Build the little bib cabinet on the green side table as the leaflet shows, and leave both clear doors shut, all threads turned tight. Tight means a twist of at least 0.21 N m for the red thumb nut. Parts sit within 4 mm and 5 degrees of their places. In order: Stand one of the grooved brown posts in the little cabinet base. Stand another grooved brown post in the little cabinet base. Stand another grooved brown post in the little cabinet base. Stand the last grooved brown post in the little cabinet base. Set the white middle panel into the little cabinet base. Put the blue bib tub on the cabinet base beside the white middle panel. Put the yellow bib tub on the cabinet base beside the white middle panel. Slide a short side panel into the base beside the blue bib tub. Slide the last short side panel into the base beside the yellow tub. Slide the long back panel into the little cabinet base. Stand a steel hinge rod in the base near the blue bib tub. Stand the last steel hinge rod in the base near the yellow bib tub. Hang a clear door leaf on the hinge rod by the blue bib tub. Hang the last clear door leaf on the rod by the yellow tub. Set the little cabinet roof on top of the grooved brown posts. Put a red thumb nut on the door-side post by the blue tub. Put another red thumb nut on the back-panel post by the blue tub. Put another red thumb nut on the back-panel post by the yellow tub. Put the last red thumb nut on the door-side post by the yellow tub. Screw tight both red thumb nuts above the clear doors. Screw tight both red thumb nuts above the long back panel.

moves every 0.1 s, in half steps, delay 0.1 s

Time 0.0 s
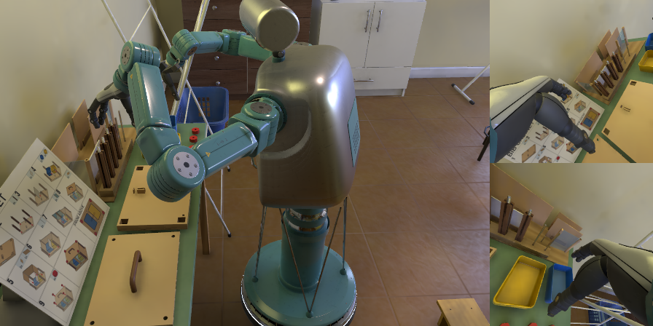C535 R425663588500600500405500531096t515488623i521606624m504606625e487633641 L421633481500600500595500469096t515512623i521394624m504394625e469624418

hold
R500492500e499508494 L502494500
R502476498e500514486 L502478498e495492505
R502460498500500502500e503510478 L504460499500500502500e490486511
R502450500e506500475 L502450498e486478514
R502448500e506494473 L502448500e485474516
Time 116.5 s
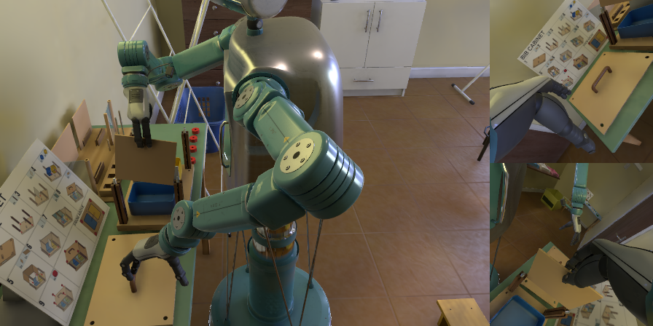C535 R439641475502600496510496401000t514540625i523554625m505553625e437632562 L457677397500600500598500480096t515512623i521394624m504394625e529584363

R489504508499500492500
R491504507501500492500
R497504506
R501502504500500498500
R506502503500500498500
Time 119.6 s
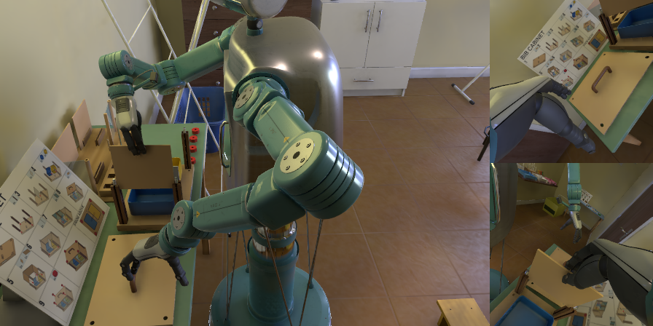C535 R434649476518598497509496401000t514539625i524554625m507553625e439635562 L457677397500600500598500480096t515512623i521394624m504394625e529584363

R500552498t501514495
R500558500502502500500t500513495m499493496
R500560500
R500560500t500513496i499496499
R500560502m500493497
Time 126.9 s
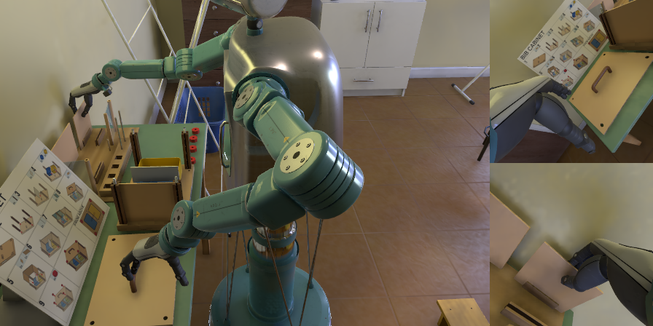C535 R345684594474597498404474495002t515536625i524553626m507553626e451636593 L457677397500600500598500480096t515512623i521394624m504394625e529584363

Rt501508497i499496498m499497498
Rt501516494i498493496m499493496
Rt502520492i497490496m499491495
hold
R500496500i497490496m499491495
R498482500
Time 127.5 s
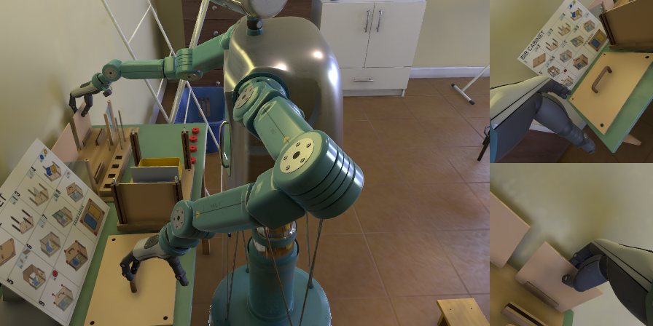C535 R345684594474597498403474495000t515539623i524552625m506553625e451636593 L457677397500600500598500480096t515512623i521394624m504394625e529584363

R498468500
R500460500
R502462500
R500476500
hold
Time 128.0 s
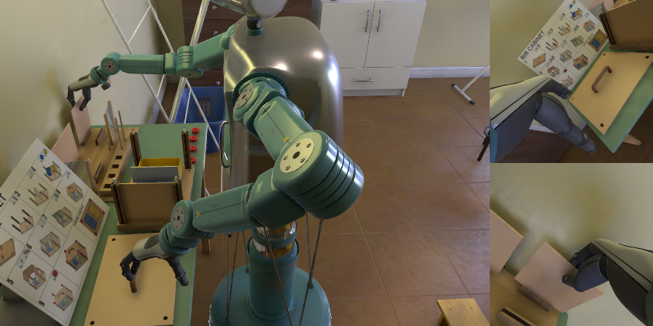C535 R345676594474597498404474495000t515539623i524552625m506552625e452634596 L457677397500600500598500480096t515512623i521394624m504394625e529584363

hold
hold
hold
R502490498500498500500
R507480495500496500500
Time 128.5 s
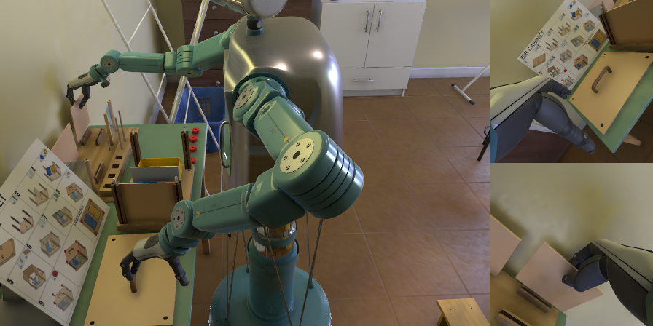C535 R345675594474597498404474494000t515539623i524552625m506552625e452634596 L457677397500600500598500480096t515512623i521394624m504394625e529584363

R520468487502490502500
R534462475502482502500e530496539
R551464461502472502500
R562470451504464501500
R567474448504462501500
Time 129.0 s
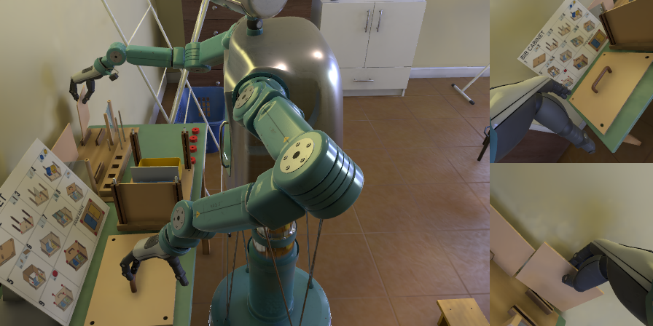C535 R355667586473596496407473475000t515539623i524552625m506552625e460634606 L457677398500600500598500480096t515512623i521394624m504394625e529584363

R567472446504462503500
R569472446504462503500
R569472446502462500500
R567474448502462500500
R567472448504462503500
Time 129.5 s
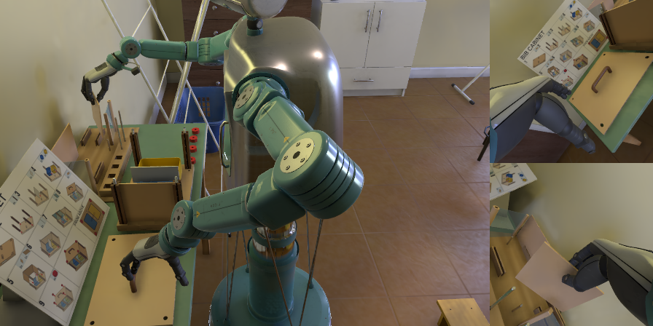C535 R371660573474596491419473448000t515539623i524552625m506552625e469632613 L457677397500600500598500480096t515512623i521394624m504394625e529584363

R569472448504462503500
R570472450502462500500
R572472455502460500500
R575472461504460503500
R578472466504462503500
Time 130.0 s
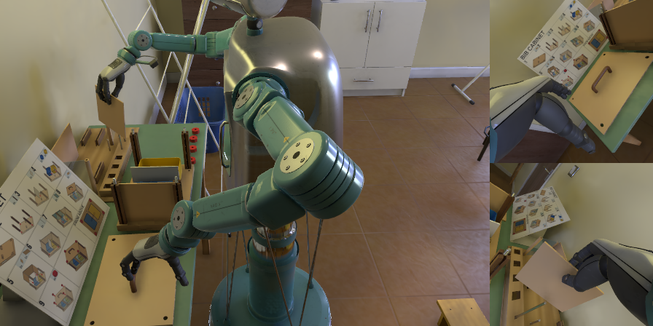C535 R392653559476596485446474420000t515539623i524552625m506552625e476627620 L457677397500600500598500480096t515512623i521394624m504394625e529584363

R578472468504462501500
R578472468504462501500
R578472468502462502500
R580474468502462502500
R580472470504462503500
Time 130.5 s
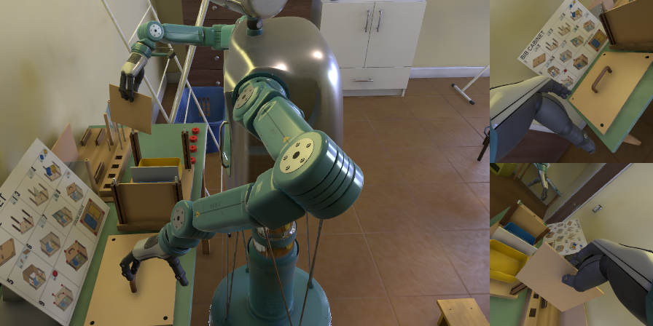C535 R411646551479596481473476407000t515539623i524552625m506552625e481622623 L457677397500600500598500480096t515512623i521394624m504394625e529584363

R580472468504462501500
R576472469504464501500
R567480472504468501500
R554490478502472500500e498492502
R532500487500482500500e502498502
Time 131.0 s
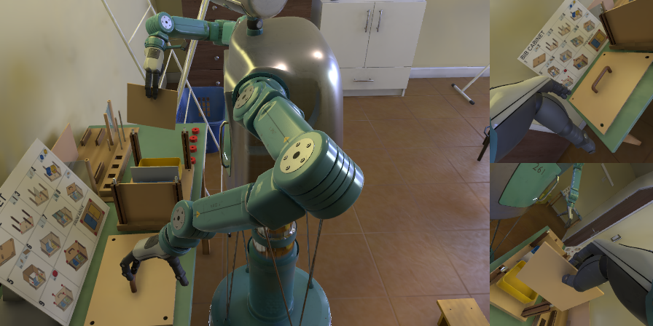C535 R430640543484596479504479402000t515539623i524552625m506552625e482619625 L457677397500600500598500480096t515512623i521394624m504394625e529584363

R515504494500492500500t501518493i497489495m500492496e502500500
R507504497
hold
hold
hold
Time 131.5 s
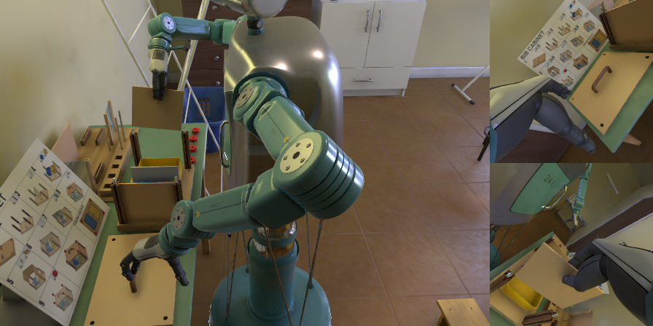C535 R434641542485596478510479403000t515538624i523552625m507552625e482618625 L457677397500600500598500480096t515512623i521394624m504394625e529584363

hold
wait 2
R500502500502504502500
R500504500502506502500
R500504500504508503500
R500504500504508503500
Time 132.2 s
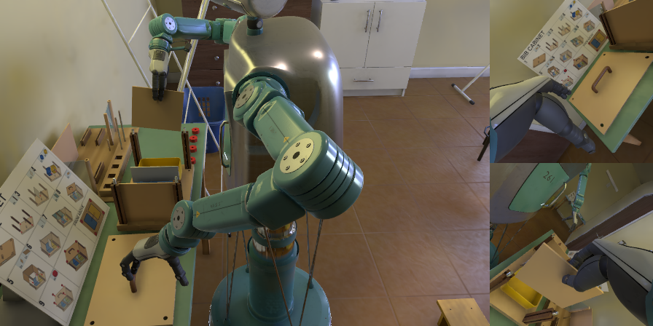C535 R434641542484596479507480402000t515538624i523551625m507552625e483617625 L457677397500600500598500480096t515512623i521394624m504394625e529584363

R500508498t502518493i498491496
R502512498
R502512498
R502510500
R504508499500500498500
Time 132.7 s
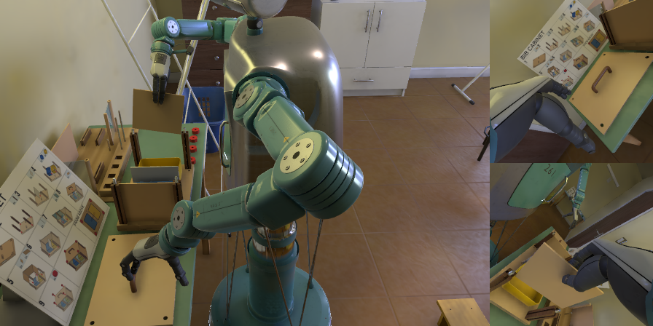C535 R434644542482597481504482402000t515538624i523552625m507552625e484617626 L457677397500600500598500480096t515512623i521394624m504394625e529584363

R506504501501500496500
R501504504501500494500
R495504507501500492500
R491504507499500492500
R491502507499500494500
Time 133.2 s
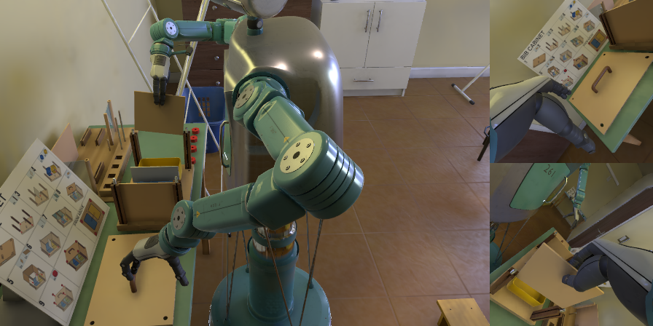C535 R434645543487597482504482402000t515538624i523552625m507552625e484617626 L457677397500600500598500480096t515512623i521394624m504394625e529584363

R497502506501500496500
R503504505
R508504503500500498500
R508504501501500496500
R502506500501500494500
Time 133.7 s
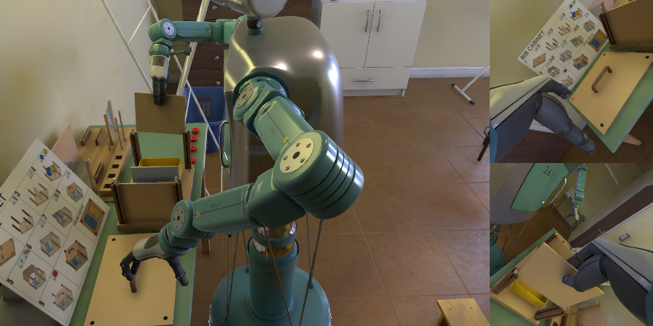C535 R435647544491598482503482402000t515538624i523552625m507552625e484618626 L457677397500600500598500480096t515512623i521394624m504394625e529584363

R492510499501500492500
R488510498502500490500
R488508500501500492500
R484506500499500494500
R480504499499500494500
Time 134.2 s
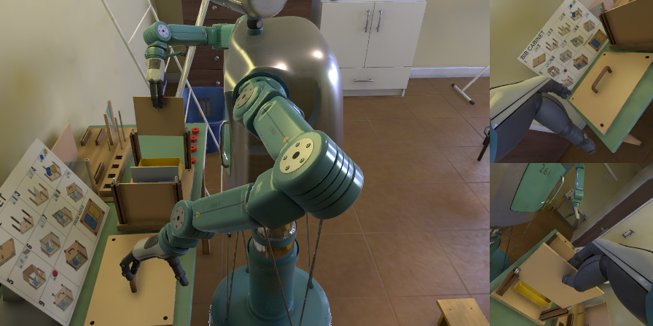C535 R432649544497598482502483402000t515538624i523552625m507552625e481621623 L457677397500600500598500480096t515512623i521394624m504394625e529584363

R486502496501500496500
R495500495
R501498494
R501498492
R501500492
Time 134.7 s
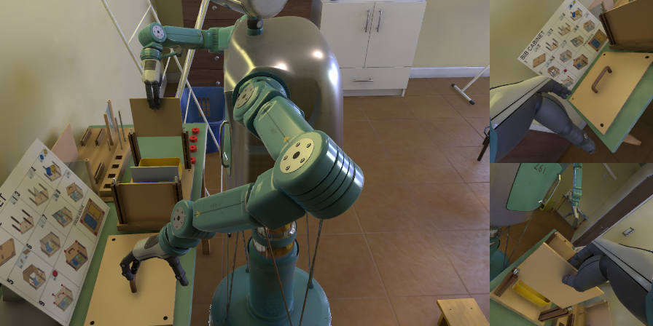C535 R430649542499598482501482402000t515538624i523552625m507552625e477624621 L457677397500600500598500480096t515512623i521394624m504394625e529584363

hold
R500502502
R499504506
R499504506
hold
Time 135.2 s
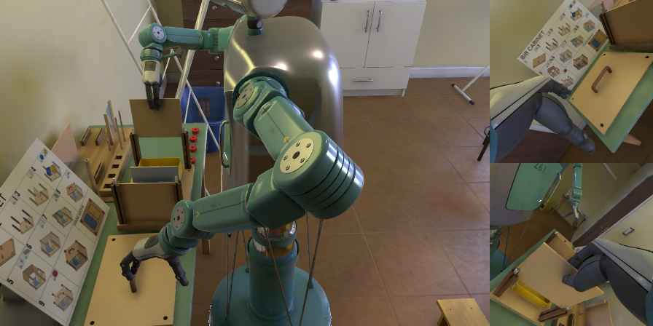C535 R430650543499598482501482402000t515538624i523552625m507552625e478625621 L457677397500600500598500480096t515512623i521394624m504394625e529584363

hold
Rt503518493m499491495
hold
hold
hold
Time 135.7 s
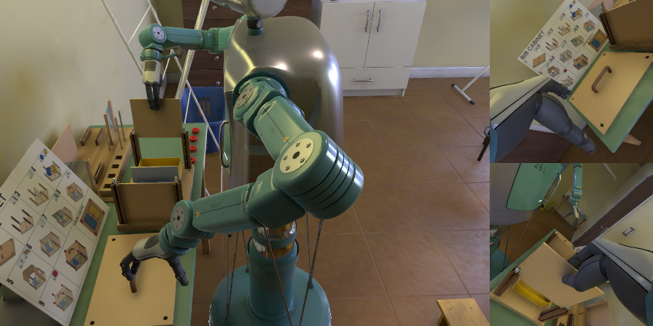C535 R430650543499598482501482402000t515538624i523552625m507552625e478625621 L457677397500600500598500480096t515512623i521394624m504394625e529584363

hold
R500506500t502516494i499493497m498492496
R500514500t502514496i499494498m498493497
R500528500t502512496m498494497
R500540498t502511496i499495498
R500550498m500495497
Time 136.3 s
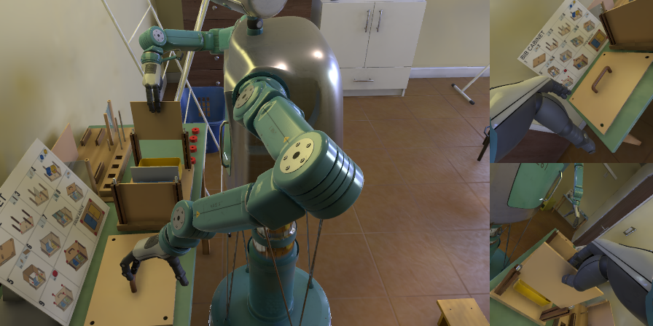C535 R430654543499598482501482402000t515538624i523552626m506553625e479626621 L457677397500600500598500480096t515512623i521394624m504394625e529584363

R500556500t501510497
R500560500m500495498
R500562500t501509497i499496499
R500562500
R500560500
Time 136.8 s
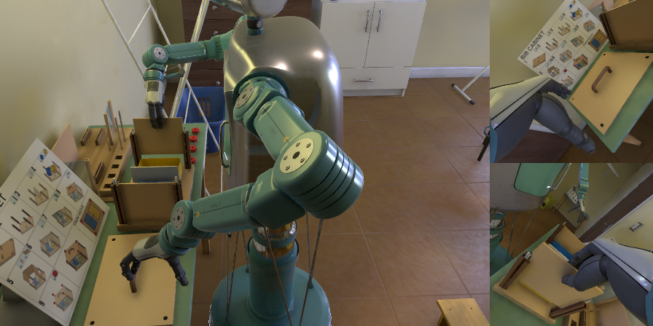C535 R430668542500598482501482402000t515538624i524552625m506553625e481630620 L457677397500600500598500480096t515512623i521394624m504394625e529584363

R500552500
R500542500i499496498
R500526500
R502514500t501507498i499497499m500496498
R500506500t500502499i500499500m500499499
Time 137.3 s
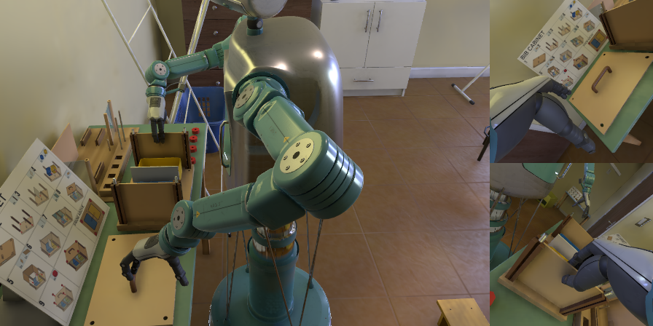C535 R430681542499598482501482402000t515538624i524552625m506553625e483635618 L457677397500600500598500480096t515512623i521394624m504394625e529584363

Rt500499500i500501500m500501500
Rt500498500i500501500m500501500
Rt500498500i500502500m500502500
Rt500498500i500503500m500503500
Rt500495500i500507500m500507500
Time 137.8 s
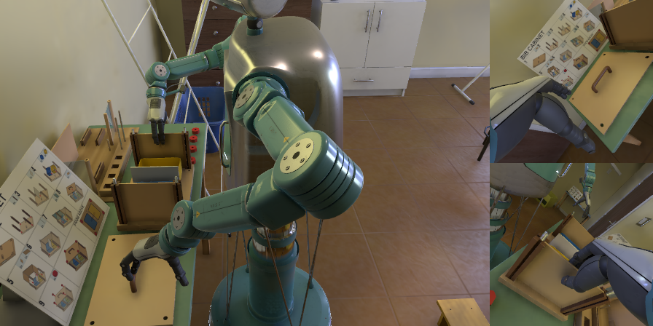C535 R430681542499598482501482402004t515536624i524554626m506555625e483635618 L457677397500600500598500480096t515512623i521394624m504394625e529584363

Rt500490500i500512500m500511500
Rt500493500
Ri500506500
hold
hold
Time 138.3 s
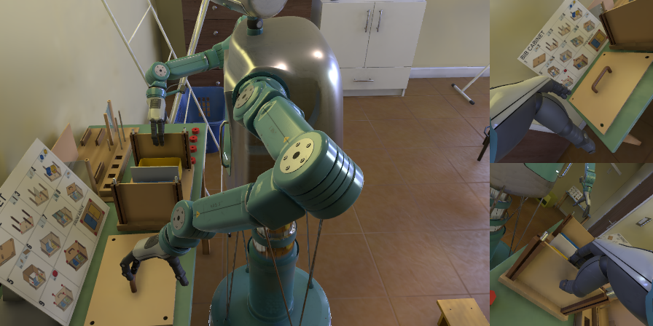C535 R430681542499598482501482402024t515527624i524566626m506566625e483635618 L457677397500600500598500480096t515512623i521394624m504394625e529584363

hold
hold
R500486500
R500470500
R500448500
R500434500
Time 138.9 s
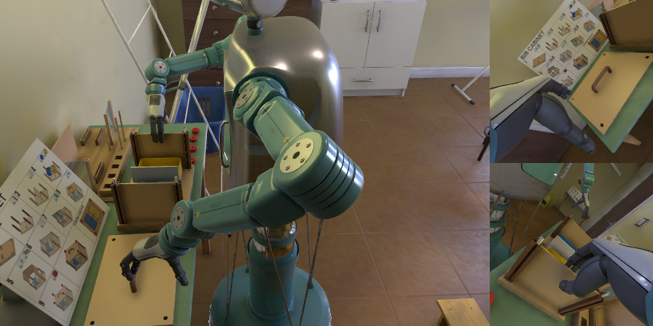C535 R430677542499598483501483402024t515527624i524566626m506566625e483634618 L457677397500600500598500480096t515512623i521394624m504394625e529584363

R500440500
R500460500
R500478500
R500494500500500498500
R500500500
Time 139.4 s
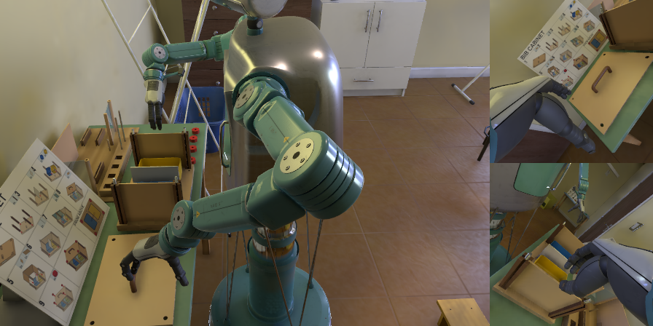C535 R430666543499598483501483402024t515527624i524566626m506566625e481630620 L457677397500600500598500480096t515512623i521394624m504394625e529584363

hold
B498501501
B490504511
B477509527
B464513542
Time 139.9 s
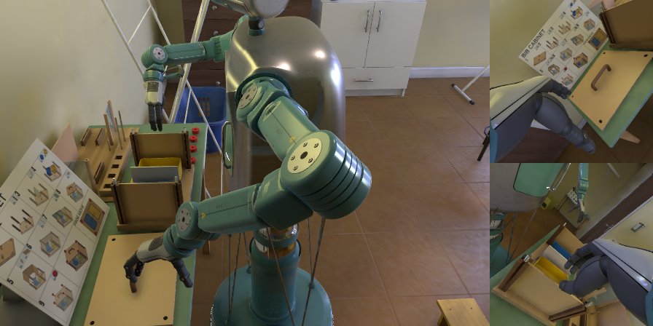C535 R433666538501598482505482402024t515527624i524566626m506566625e481630616 L464677394501600499599499484096t515512623i521394624m504394625e539584362

B457515548
B460515545
B471511533
B487505516
hold
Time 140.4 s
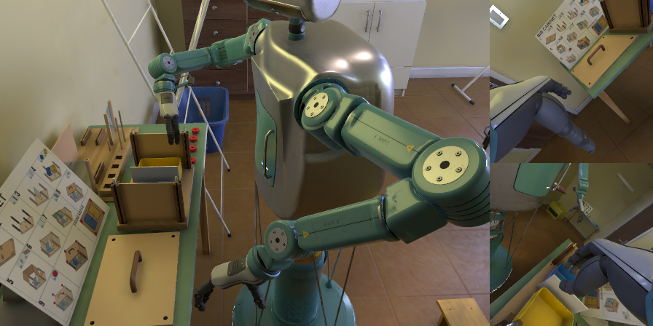C535 R447665519503599483518483403025t515527624i524566626m506566625e483630605 L499677381500600500600500497096t515512623i521394624m504394625e573584360

hold
hold
hold
hold
hold
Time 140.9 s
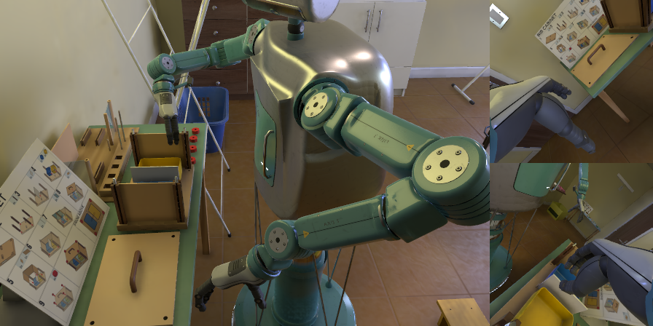C535 R446666520503598483518483403025t515527624i524566626m506566625e482630605 L497677382500600500600500497096t515512623i521394624m504394625e574584360

R491500503500504500500t500499501i500501500m500501500
R481500503498510500500
R461504506498520500500
R444506509496528497500
R431504512496532497500
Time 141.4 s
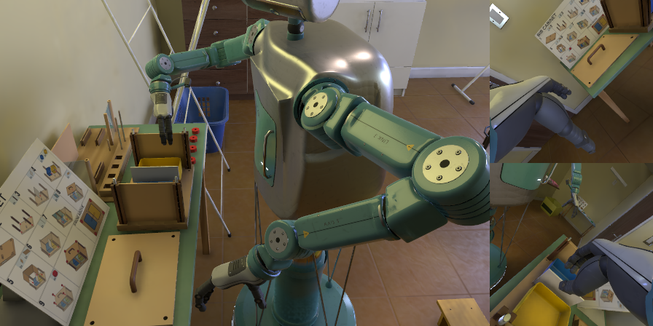C535 R438667521501598481505481402026t515526625i524567626m506567625e482630604 L497677382500600500600500497096t515512623i521394624m504394625e574584360

R429504513496536499500
R427506513496538499500
R427506513496538499500
R425506513496536499500
R427506513496536499500
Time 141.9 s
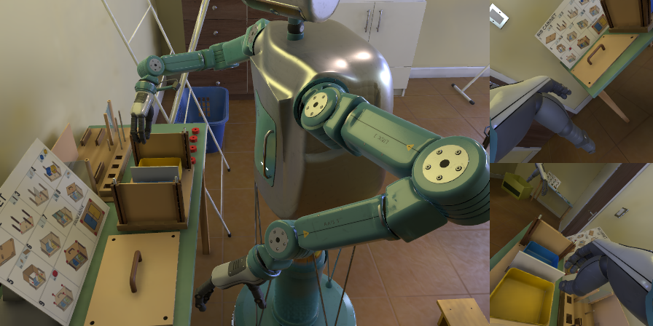C535 R421668524497597478476478406026t515526625i524567626m506567625e481632603 L497677382500600500600500497096t515512623i521394624m504394625e574584360

R427506513496536499500
R427506513496538499500
R427506513496538499500
R427504513496536499500
R427504513496536499500
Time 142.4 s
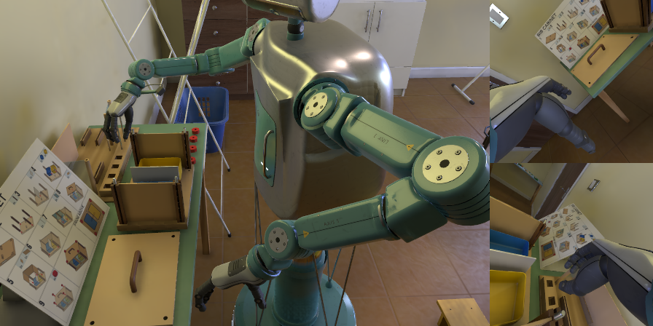C535 R399669528490597476443475422026t515526625i524567626m506567625e476635597 L497677382500600500600500497096t515512623i521394624m504394625e574584360

R427506513496536497500
R427506511496538497500
R425506511496538499500
R425506513496538499500
R427506513496536499500
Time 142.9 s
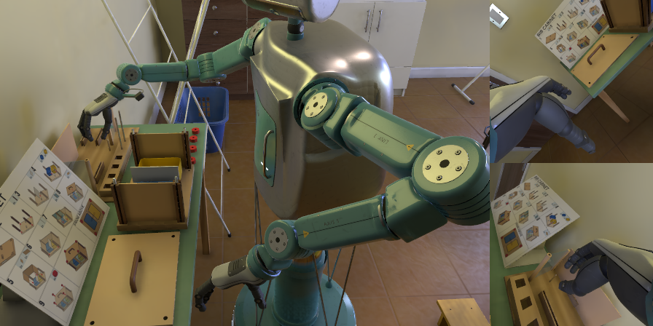C535 R379671531485596476420474447026t515526625i524567626m506567625e469638588 L497677382500600500600500497096t515512623i521394624m504394625e574584360

R427504513496536499500
R427504511496538499500
R427506511496538499500
R427506511498536500500
R431508512498534500500
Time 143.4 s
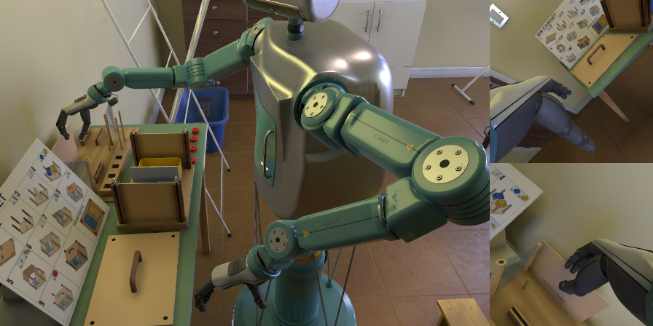C535 R360672535479595479406474477026t515526625i524567626m506567625e460638575 L497677382500600500600500497096t515512623i521394624m504394625e574584360

R438508511498530500500
R456508507498522500500
R475508502500514500500
hold
R498502500
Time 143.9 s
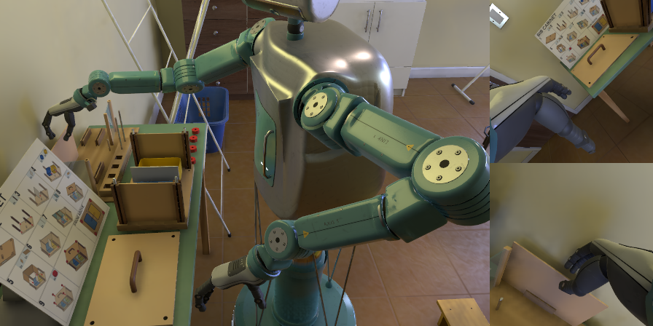C535 R350674536476595481403475494026t515526625i524567626m506567625e455635566 L497677382500600500600500497096t515512623i521394624m504394625e574584360

hold
R500500502
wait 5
R498500502
hold
hold
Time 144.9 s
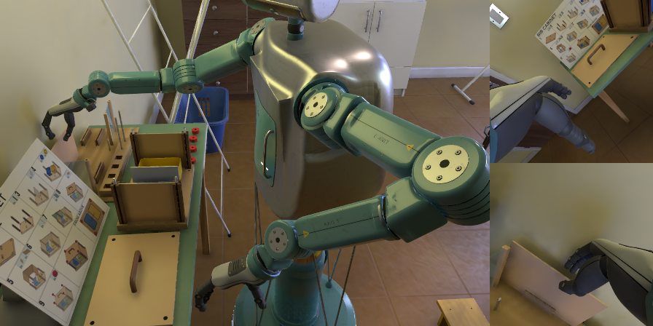C535 R349674537476595482404474494026t515526625i524567626m506567625e454635566 L497677382500600500600500497096t515512623i521394624m504394625e574584360

hold
R498508498
R494516497
R493528495498500500500
R491532493t501505500i500497500m500497500
R493530495t501507500i500494500m500495500
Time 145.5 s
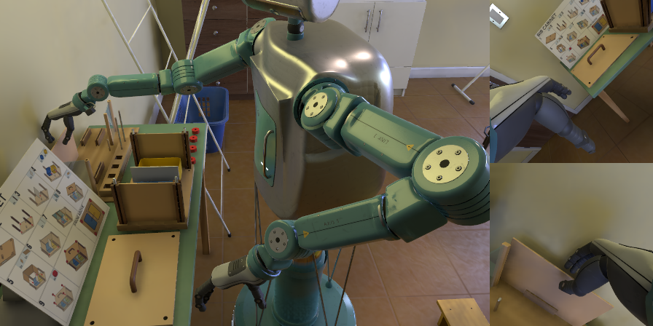C535 R348679536476595481404474494026t515526625i524567626m506567625e454635563 L497677382500600500600500497096t515512623i521394624m504394625e574584360

R494522497500502500500t500507500m500495500
R498512498t500506500i500494500m500495500
Rt500506500i500494500m500495500
Rt500506500i500494500m500495500
Rt500506500i500494500m500494500
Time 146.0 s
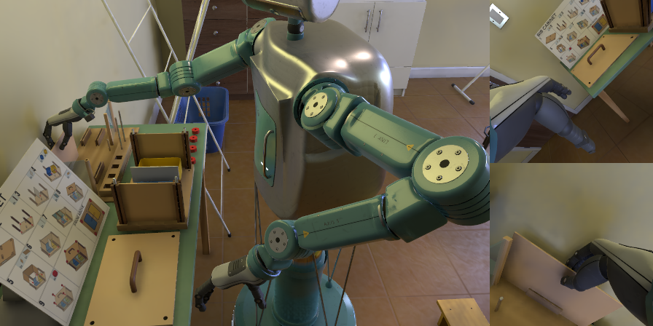C535 R347682535476595481403474495006t515537625i524557626m506559626e453635560 L497677382500600500600500497096t515512623i521394624m504394625e574584360

Rt500506500i500494500m500494500
Rt500503499i500498499m500494499
Rt500507498i499496499m500498499
Rt501515494i498493497m500496497
Rt502522491i497489496m499493496
Rt502523490i497488495m499491495
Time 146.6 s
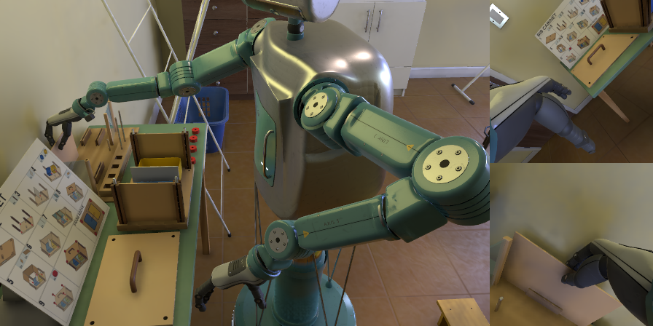C535 R347682535476595481403474495000t515541625i524555626m506555625e453635560 L497677382500600500600500497096t515512623i521394624m504394625e574584360

hold
hold
R498484500
R498468500
R500458500
R500460500
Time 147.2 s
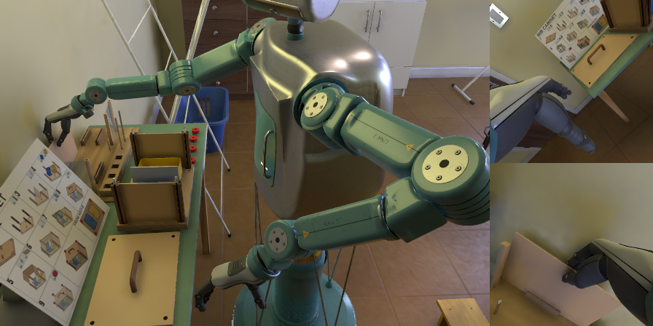C535 R347678535476595481403475495000t515541625i524555626m506554625e453634561 L497677382500600500600500497096t515512623i521394624m504394625e574584360

R500474500
hold
hold
hold
hold
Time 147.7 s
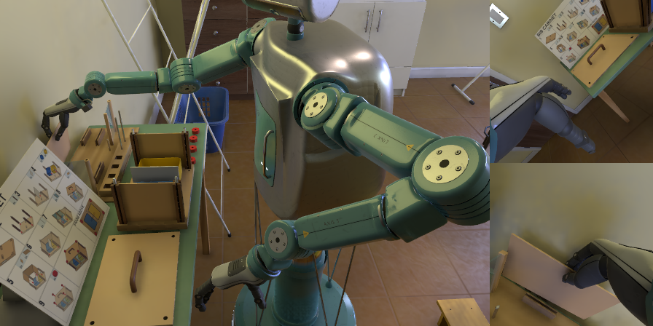C535 R347674535476595481403474495000t515541624i524554626m506555625e453634562 L497677382500600500600500497096t515512623i521394624m504394625e574584360

R500488500
R500474500
R500452500
R500434500
R500422500e493474519
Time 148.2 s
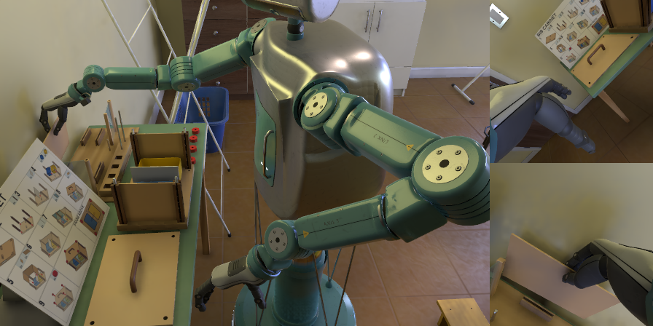C535 R347667535476595481403474495000t515541624i524554626m506555625e452633564 L497677382500600500600500497096t515512623i521394624m504394625e574584360

R500420500e491470517
R502422500
R507424497
R525436494
R550452492502500498500
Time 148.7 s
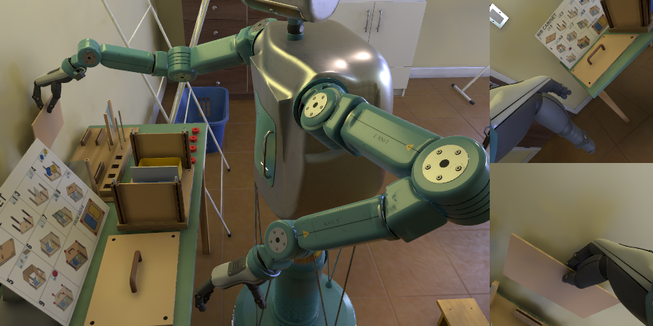C535 R348647535476595481403474495000t515541624i524554626m506555625e450626567 L497677382500600500600500497096t515512623i521394624m504394625e574584360

R575472485505502497500
R592484480505502497500
R602490480505502497500t504521491m499490495
R603490478505502497500
R602490471505502495500
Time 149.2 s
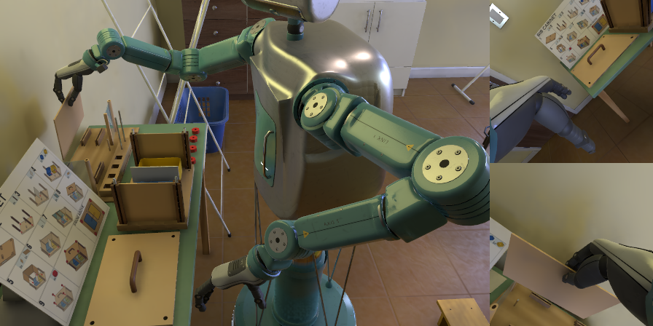C535 R373640530477596485403476496000t515541625i524554626m506555625e459632580 L497677382500600500600500497096t515512623i521394624m504394625e574584360

R597490462505502495500e514506516
R593492450505502495500
R588492443505502495500
R587492437505502495500
R585490438505502497500
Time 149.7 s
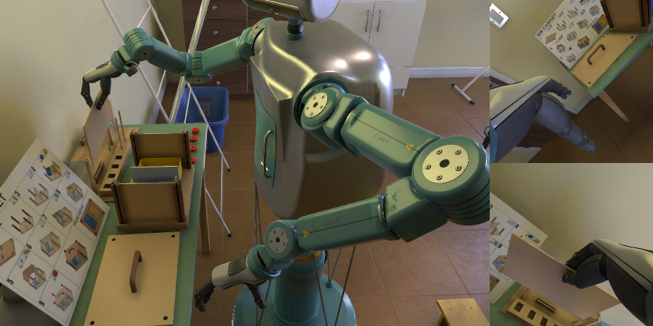C535 R395638519479597490402479497000t515541625i524554626m506555625e460634580 L497677382500600500600500497096t515512623i521394624m504394625e574584360

R573496445505502497500
R560502455503502496500
R537508471503502496500
R518508487
R505506495
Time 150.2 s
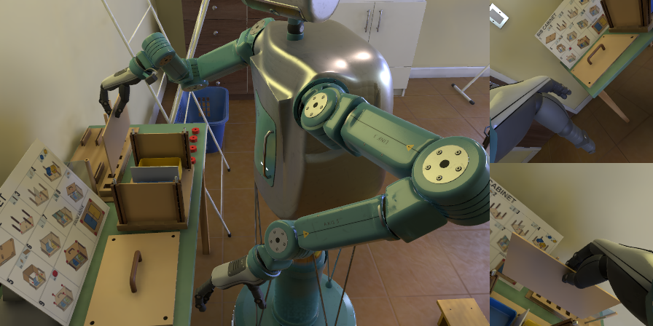C535 R411638508481598494402481499000t515541625i524554626m506555625e457636571 L497677382500600500600500497096t515512623i521394624m504394625e574584360

hold
R500500500
hold
hold
hold
